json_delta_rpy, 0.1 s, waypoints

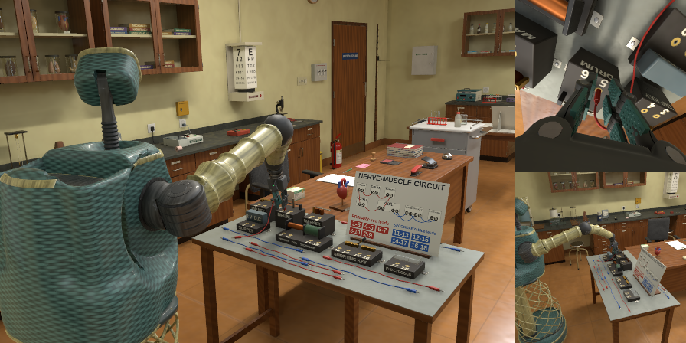R 1023 -92 134, 29 -2 -96, 4 100 0, 22. Base. Camera -900 -942 817, 87 44 -24, 44 -90 -4

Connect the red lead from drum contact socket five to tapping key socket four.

{"arm": {"position": {"x": -7.1, "y": 1.2, "z": 16.5}, "rotation": {"roll": -0.6, "pitch": -0.5, "yaw": 0.7}}, "base": {"forward": 0.2, "left": 0.0, "turn_left": 0.0}}
